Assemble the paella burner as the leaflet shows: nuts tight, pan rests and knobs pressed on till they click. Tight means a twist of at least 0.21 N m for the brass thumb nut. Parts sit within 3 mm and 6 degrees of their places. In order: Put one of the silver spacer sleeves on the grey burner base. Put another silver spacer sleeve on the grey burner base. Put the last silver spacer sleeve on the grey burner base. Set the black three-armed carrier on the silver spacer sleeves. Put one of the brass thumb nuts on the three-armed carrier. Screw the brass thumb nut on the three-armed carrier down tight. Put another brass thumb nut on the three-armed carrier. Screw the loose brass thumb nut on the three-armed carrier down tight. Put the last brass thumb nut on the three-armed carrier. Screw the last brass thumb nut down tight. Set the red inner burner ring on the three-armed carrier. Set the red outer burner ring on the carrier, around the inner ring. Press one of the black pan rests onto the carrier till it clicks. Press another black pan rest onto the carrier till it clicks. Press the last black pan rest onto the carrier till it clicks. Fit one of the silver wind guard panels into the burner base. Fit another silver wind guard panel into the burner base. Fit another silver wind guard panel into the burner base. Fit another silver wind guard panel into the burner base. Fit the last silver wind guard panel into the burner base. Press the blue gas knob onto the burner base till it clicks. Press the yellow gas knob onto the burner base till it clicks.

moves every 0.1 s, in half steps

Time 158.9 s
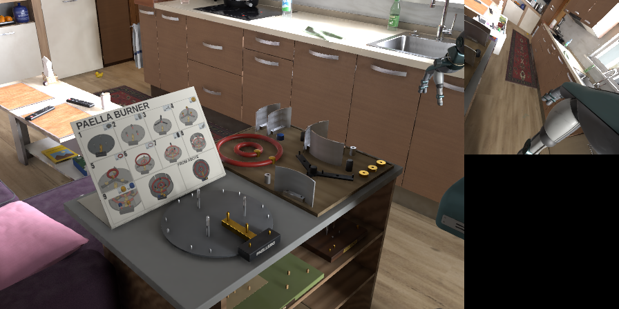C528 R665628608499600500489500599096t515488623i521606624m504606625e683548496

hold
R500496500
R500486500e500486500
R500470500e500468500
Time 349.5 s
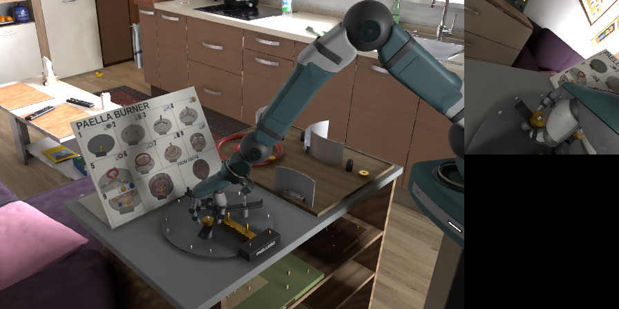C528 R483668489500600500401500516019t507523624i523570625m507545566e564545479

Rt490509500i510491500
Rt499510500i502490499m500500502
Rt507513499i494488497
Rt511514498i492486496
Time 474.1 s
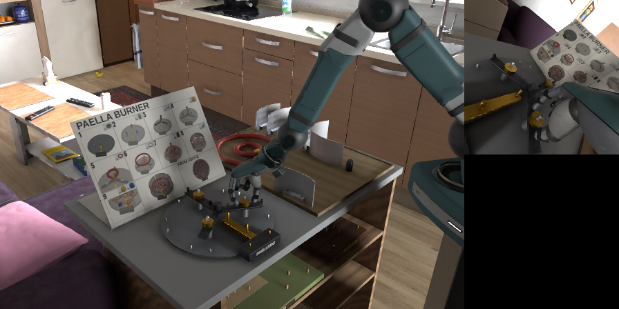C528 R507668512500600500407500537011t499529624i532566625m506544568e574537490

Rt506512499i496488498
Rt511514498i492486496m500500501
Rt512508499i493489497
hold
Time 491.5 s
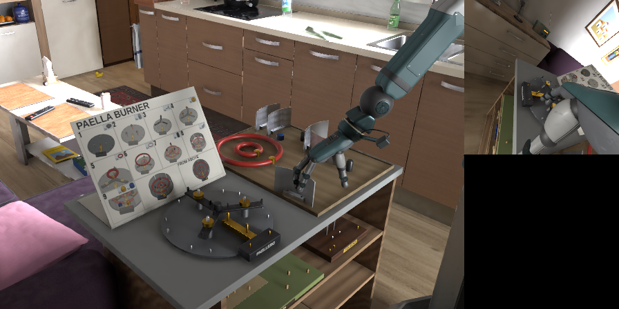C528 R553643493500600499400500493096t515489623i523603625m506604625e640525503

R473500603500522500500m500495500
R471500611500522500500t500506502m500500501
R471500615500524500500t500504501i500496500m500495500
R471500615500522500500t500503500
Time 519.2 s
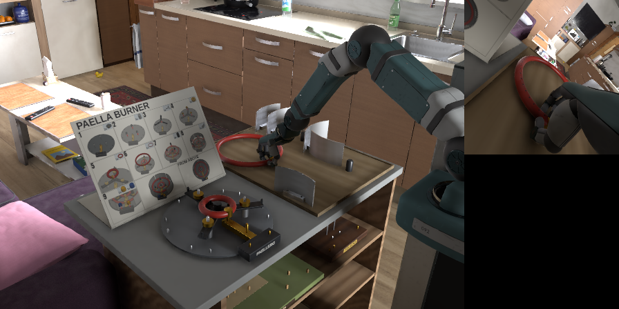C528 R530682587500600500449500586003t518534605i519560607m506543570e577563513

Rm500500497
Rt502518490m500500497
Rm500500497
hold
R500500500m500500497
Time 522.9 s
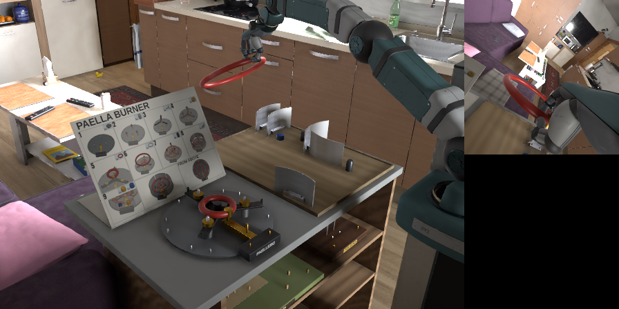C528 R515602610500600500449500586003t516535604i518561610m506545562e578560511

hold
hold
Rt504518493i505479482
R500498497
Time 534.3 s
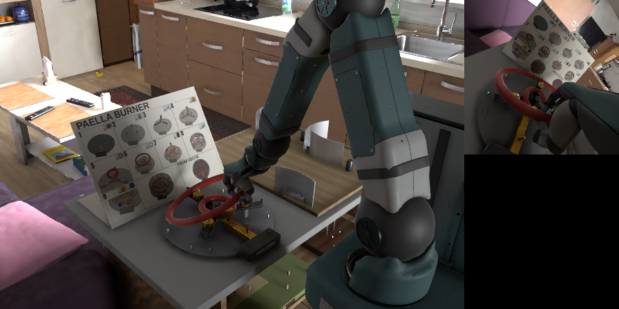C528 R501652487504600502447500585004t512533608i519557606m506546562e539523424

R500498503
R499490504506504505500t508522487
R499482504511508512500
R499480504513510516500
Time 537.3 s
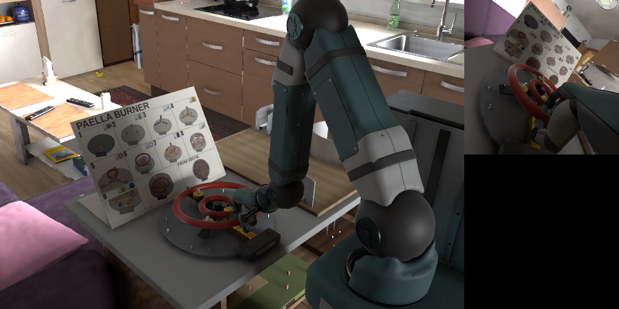C528 R503668485487598517458479589004t518532608i519557606m506546563e531536441

R503502503500500497500
R502506504501498496500
R500506506501498496500
R500506506501498496500
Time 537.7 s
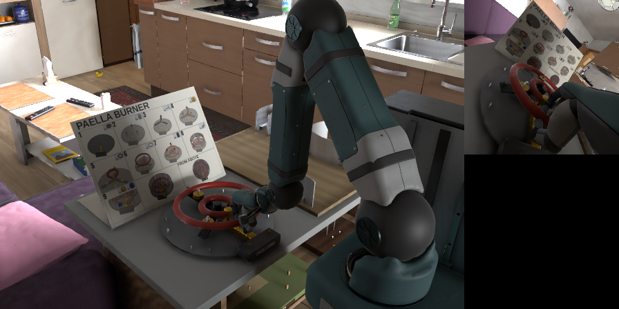C528 R503669485488598517457479588004t518532608i519557606m506546563e531537442

R502506504501498496500t504523485i504483490
R503506503
R503504500
R503506500
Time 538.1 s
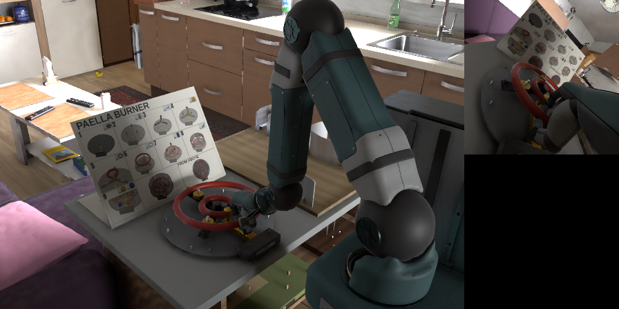C528 R503671486490598518455479587004t519532608i519557606m506546563e530538443

R503508500
R503508500
R503506500
R503508500i503484491
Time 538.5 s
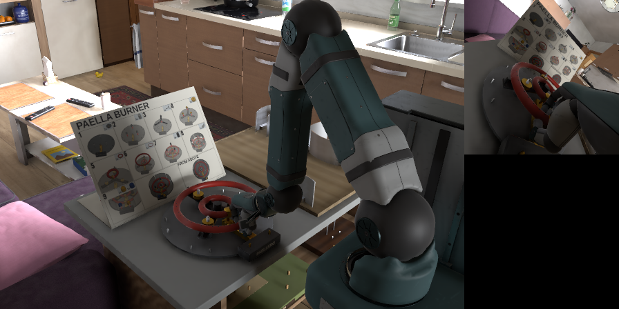C528 R503672485490598518455479587004t519532608i519557606m506546563e530539444

R503508500
R503508500
R503506500
hold
hold
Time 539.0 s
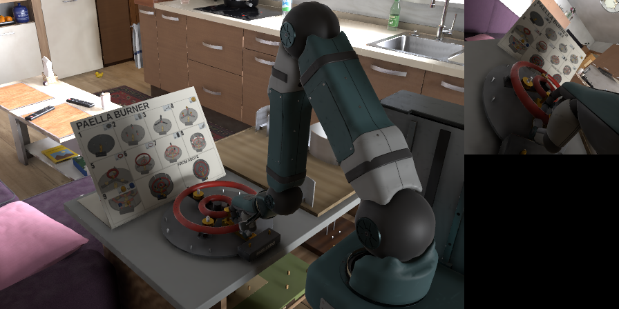C528 R503673485490598518455479587004t519532608i520557605m506546563e529540445

R503504500500498497500
R503504500502496494500
R503504500502492491500t502523484i502484493
R501502498502492491500
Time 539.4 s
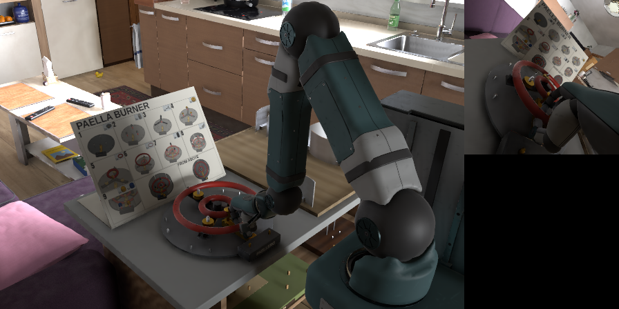C528 R503673486493598519451480585004t520532608i520557605m506546563e529540445

R500502500502492491500
R500502500504492493500
R500500500504492493500
R502502501504494493500
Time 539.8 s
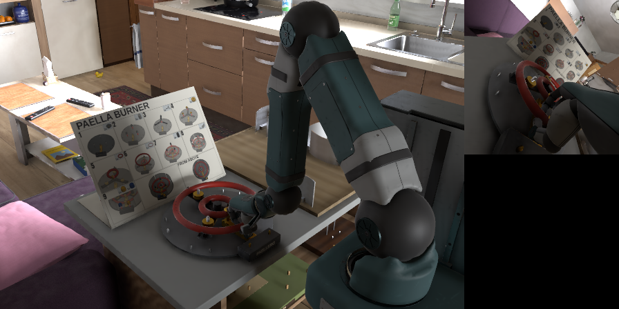C528 R504673486496598522445480581004t520532608i519557606m506546563e529540444

R503502500502494491500
R501502498502494491500
R500502500504492493500
R500502500504494493500t501523483
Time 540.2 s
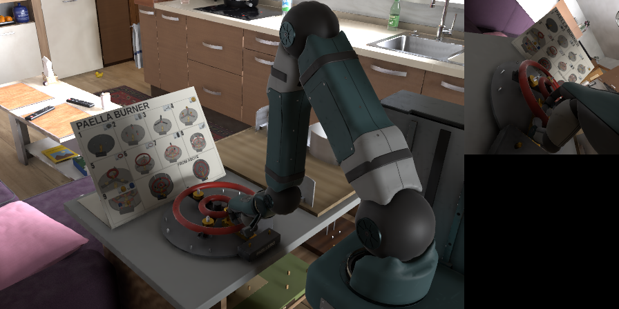C528 R504673486499597524441480578004t521533608i519557606m506546563e529540444

hold
R500502500500498497500
hold
hold
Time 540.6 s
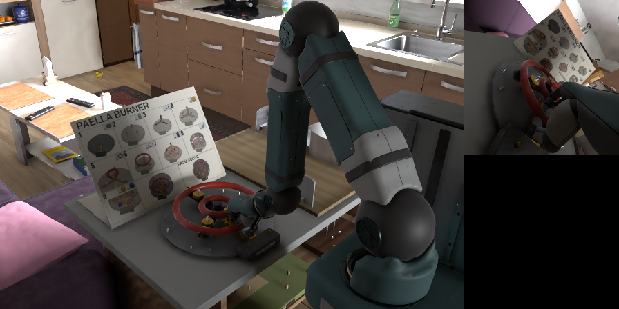C528 R504673486501597525439481577004t522533608i519557606m506546563e529540444

R500502500501498496500
R500502500504494493500
R500502500502492491500t499523483i502484494
R501502498502492491500
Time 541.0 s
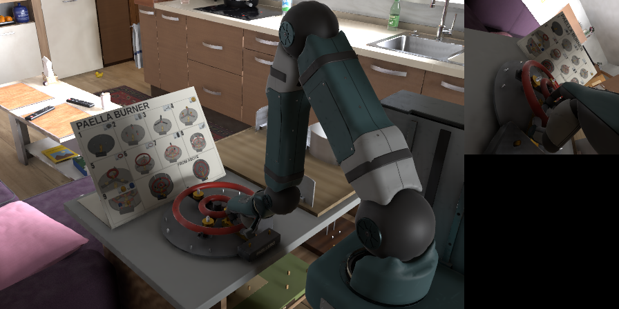C528 R504673486503596527435482574004t522533608i519557606m506546563e529539444

hold
hold
R501502498t499517488i502487494
R504500498500500500500t501500500i500502498
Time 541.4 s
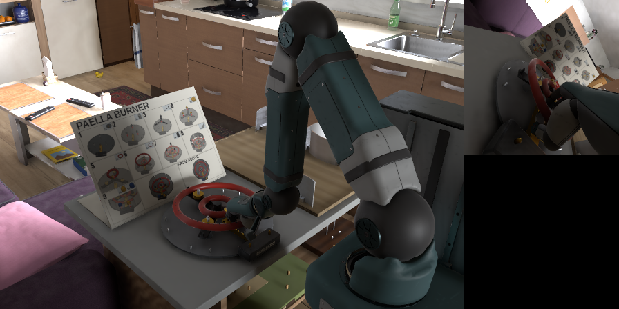C528 R504674485505596528433483573000t521539604i520551607m506547561e528540444

R503500497t501492504i499507500
R503500497t501490504i499508500
Rt501490502i500508499
R497500497t498490500i499513499m500499503
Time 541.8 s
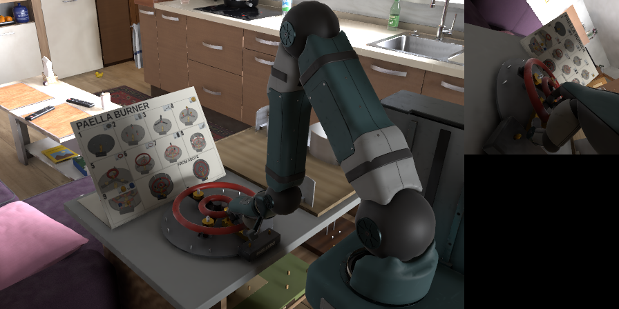C528 R505674485505596527434483573010t522529608i519562607m506546563e529540444

R494494498t496493499i498512499m500499506
R497488497i498508500
R500486497t497499499i499501500m500500506
R500482497m500500505
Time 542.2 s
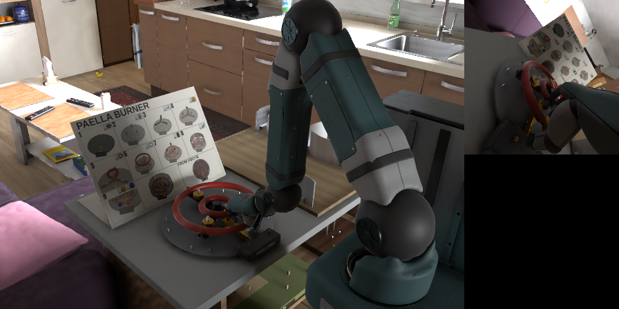C528 R505671485505596527434482573019t518524606i517571607m506545570e529538442

R498476499t499500500m500499505
R499466502499502502500
R500452503489508504500
R499442504479516506500
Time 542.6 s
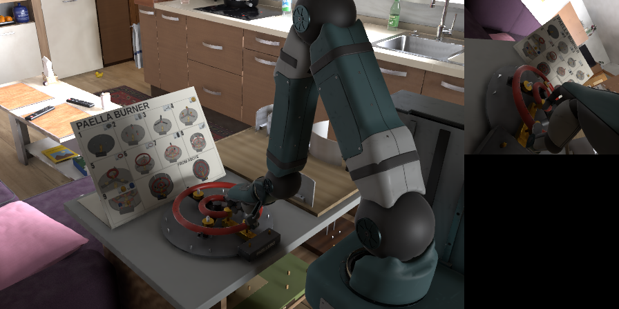C528 R504663485504597522437485576019t517524606i517571607m506544574e533532436

R499438507472522508500
R499440507469526508500
R499446507474522506500
R500456506482516503500
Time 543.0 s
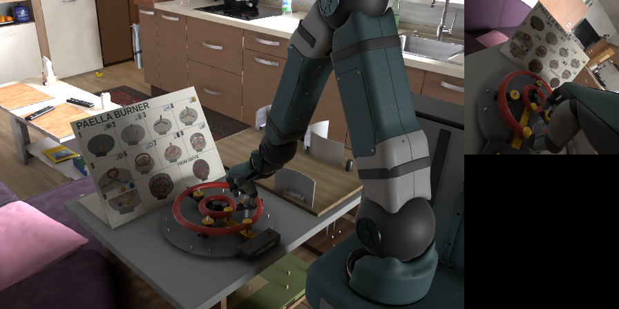C528 R504652485501600503451498587018t517524606i517571607m506544574e540523424

R500476503490508502500
hold
R499500502
hold
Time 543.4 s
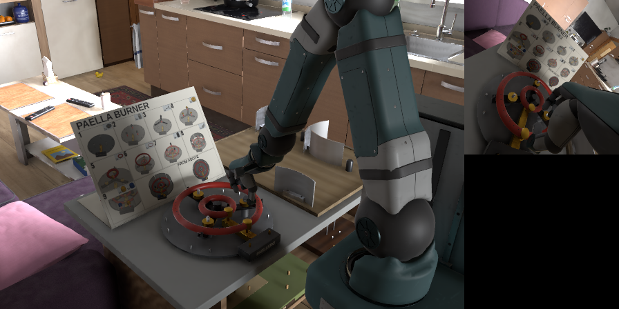C528 R504650486500600500453500588018t517524606i517571607m506544574e542522421

hold
hold
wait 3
R500476500
R500456500
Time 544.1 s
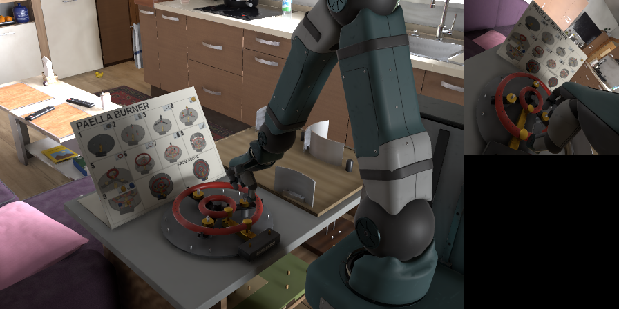C528 R504647486500600500453500588018t517524606i517571607m506544574e542521420

R501464498
hold
R499500502
hold
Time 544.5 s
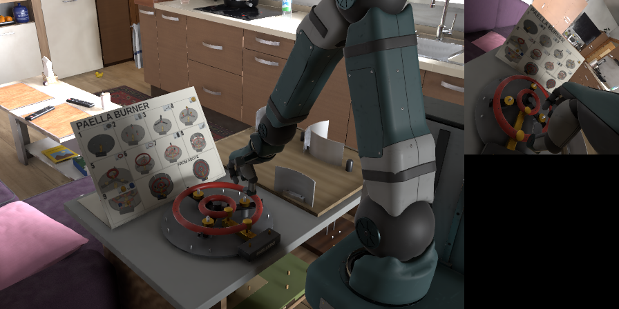C528 R504644486500600500453500588018t517524606i517571607m506544574e544519416

hold
B496500500
B490500500
R502500501 B482500500
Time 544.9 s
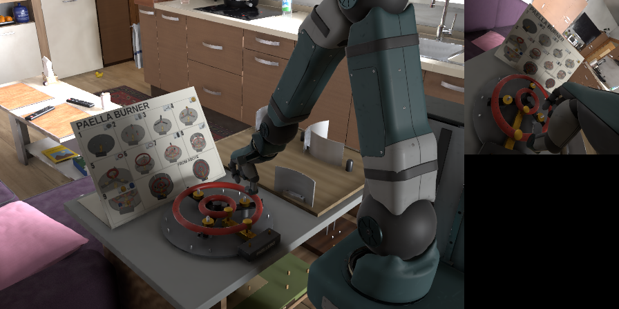C528 R506644487500600501453500588018t517524606i517571607m506544574e546519417

B474500500
B466500500
B460500500
B453500500
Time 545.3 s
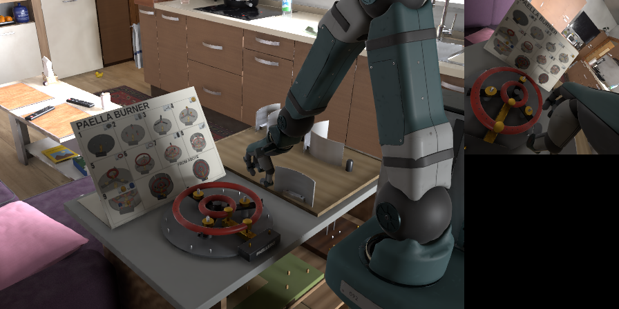C528 R515644496500600500453500588018t517524606i517571607m506544574e555519426

B447500500
B442500500
B438500500
B434500500
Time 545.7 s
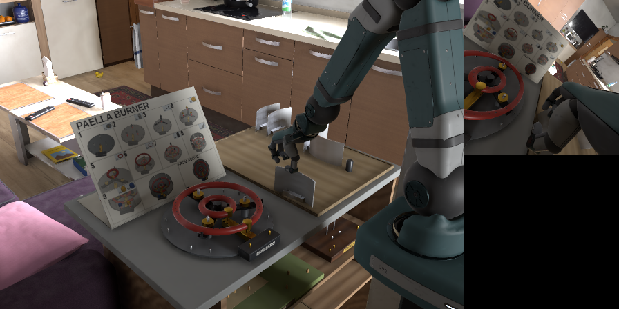C528 R532644512500600500453500588018t517524606i517571607m506544574e572519443

B430500500
B428500500
B426500500
B425500500
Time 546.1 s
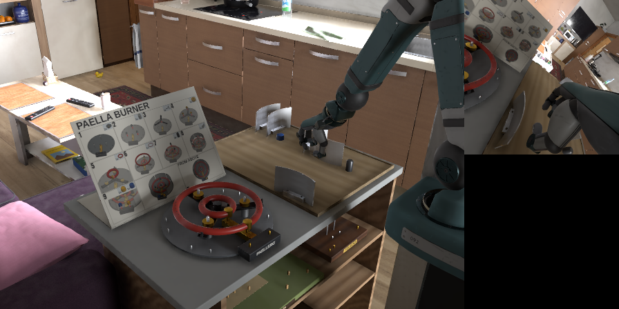C528 R556644535500600500453500588018t517524606i517571607m506544574e594519463

B425500500
B426500500
B427500500
B430500500
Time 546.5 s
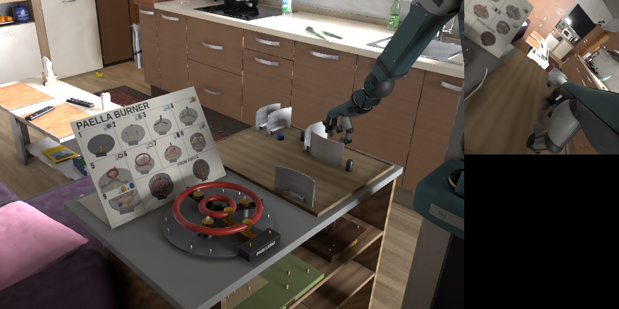C528 R576644554500600500453500588018t517524606i517571607m506544574e617519485

B433500500
B438500500
B442500500
B447500500
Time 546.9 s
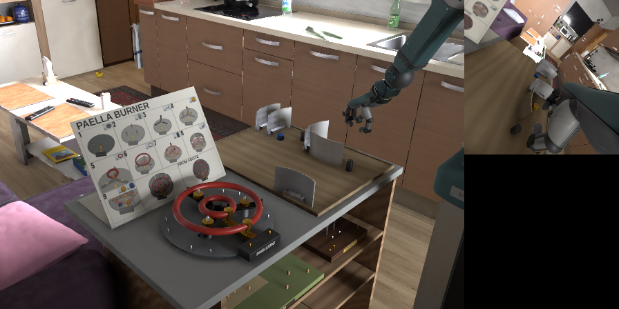C528 R598644574500600500453500588018t517524606i517571607m506544574e636519503

B453500500
B460500500
B467500500
B474500500
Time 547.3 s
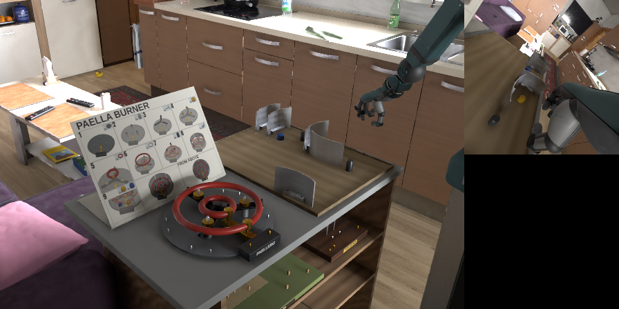C528 R608644584500600500453500588018t517524606i517571607m506544574e649519515

B482500500
B490500500
hold
hold
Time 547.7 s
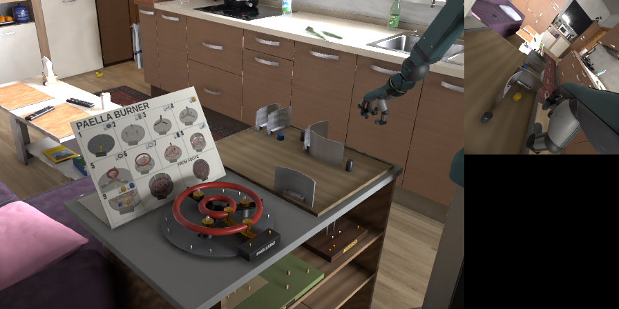C528 R612644588500600500453500588018t517524606i517571607m506544574e653519518

hold
hold
hold
Rt500499503i499502505m500500503
Rt501491511i500511514m499502518
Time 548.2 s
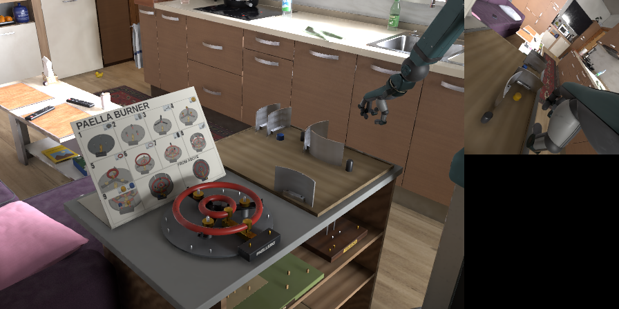C528 R612644588500600500453500588020t517523608i517572611m506543576e653519518

Rt501479517i501525517m498518539
Rt501470513i503526511m499551545
Rt500474505i505518503m501554531
Rt498486500i506507500m502538510
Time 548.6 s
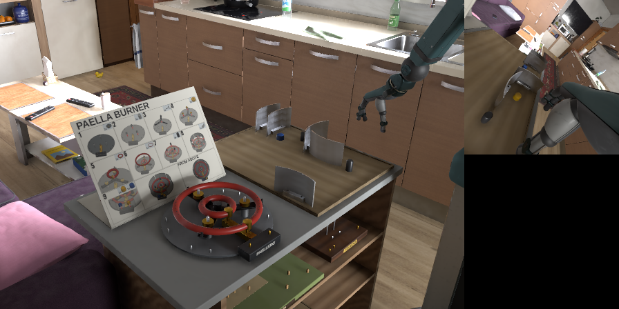C528 R612644588500600500453500588091t518492624i520602625m505593626e652519518

Rt497494499i504505499m502520500
hold
hold
R485500521t500501500i501499500m499500500
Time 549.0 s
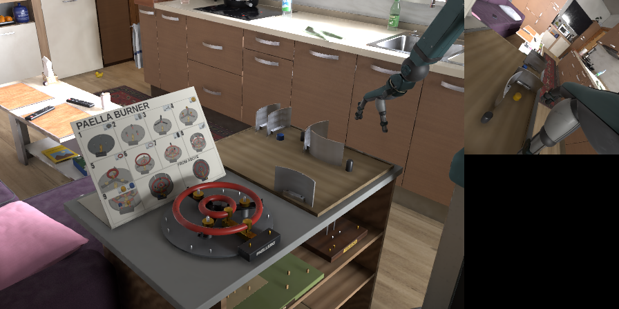C528 R612644588500600500453500588096t515488623i523605624m507606625e652519518

R469500545500498500500t500504501i501495501m500494500
R454500566t500505501
R448500576500498500500t500510502i500494501m500497500
R441498584t499506500i500495500m500495500
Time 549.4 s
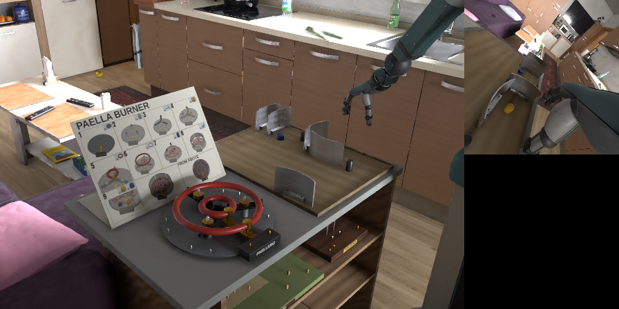C528 R602644602501600500452500588088t516496625i524598626m506600625e648523527

R437498588502498501500t499510500i500490500m500489500
R435500592502498501500t500509499i500490499m500488500
R435500592502498501500t500507500i500496500m500496500
R436498593502498501500t500503500i500496500m500496500
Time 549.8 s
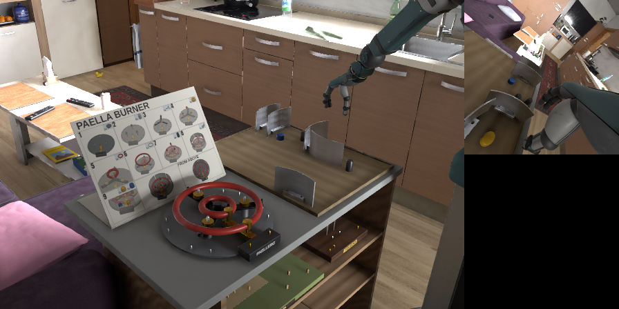C528 R589644621500600499450501587069t515506624i524589625m506590625e640532538

R437498591t500510500i500488500m500489500
R439502587t500511500m500488500
R444510581502498501500t500511500i500489500m500488500
R457526563t500503500i500495500m500495500
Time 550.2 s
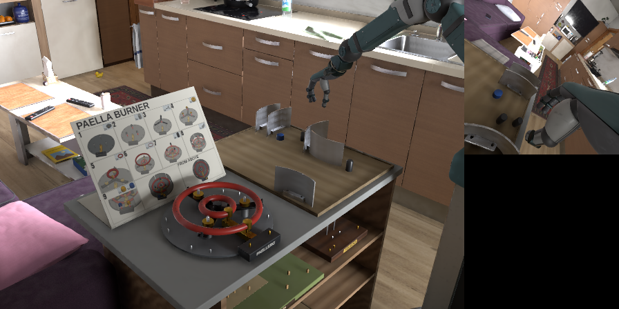C528 R577645639501600499450501586044t515517625i524576625m506576625e633545549

R471540543t500502500i500497500m500496500
R485548521t500503500
R495544506t500507499i499496500m500496499
R500528500t500502500i500499500m500499500
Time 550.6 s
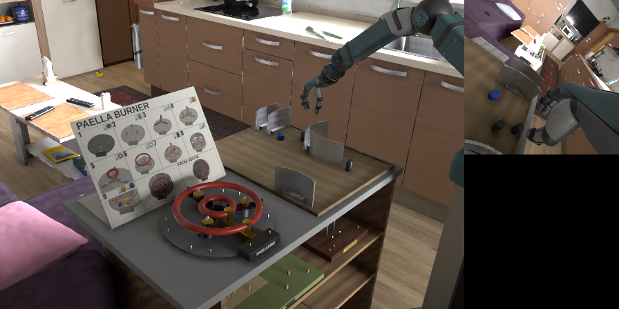C528 R574654643500600500449500586036t515521624i523572625m506572625e629554555

hold
hold
Ri500501500m500501500
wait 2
R500516500
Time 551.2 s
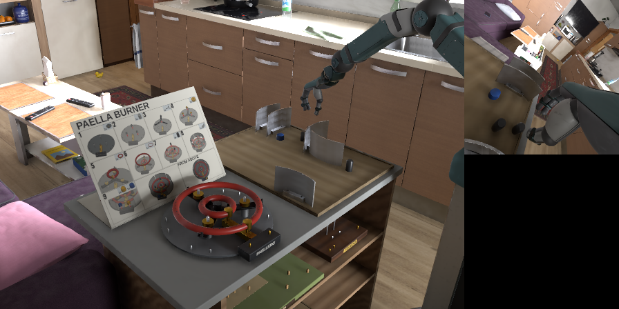C528 R574655643500600500449500586039t515520625i524573625m506574625e629555555

R500536500
R500552500
R500558500
R501556498
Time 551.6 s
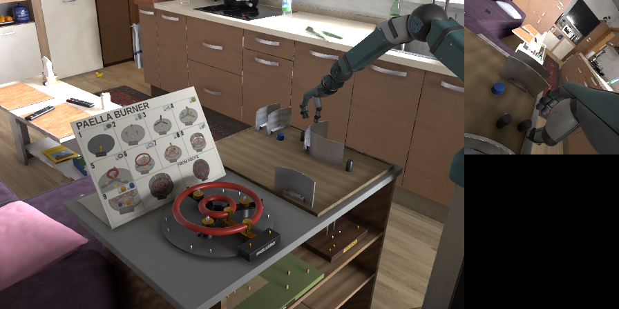C528 R574664643500600500449500586039t515520625i524574625m506574625e628560558

R501550498
R500540500
R500528500
R501516498
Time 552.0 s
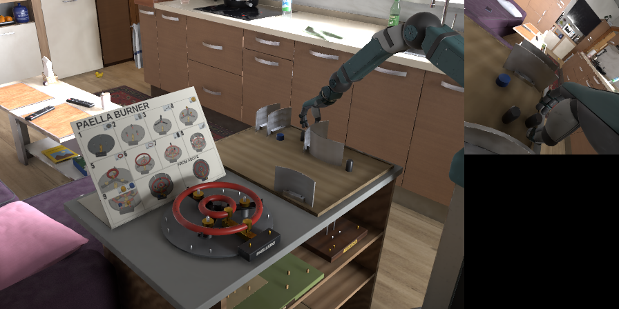C528 R574673643500600500449500586039t515520625i524574625m506574625e626565560

hold
R500500500
hold
Rt500505500i500495500m500496500
hold
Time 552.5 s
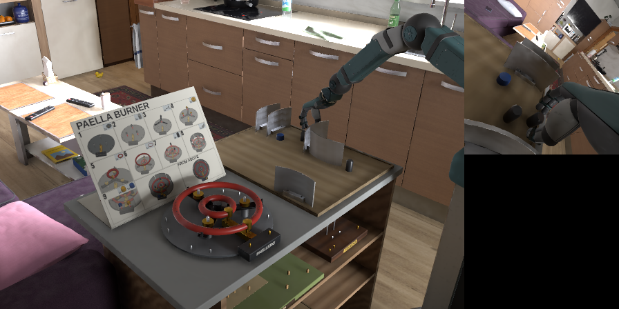C528 R574673643500600500449500586037t515521625i524572625m506573625e626565560

Rt500505500i500495500m500496500
Rt500505500i500495500m500496500
Rt500505500i500495500m500496500
Rt500505500i500495500m500496500
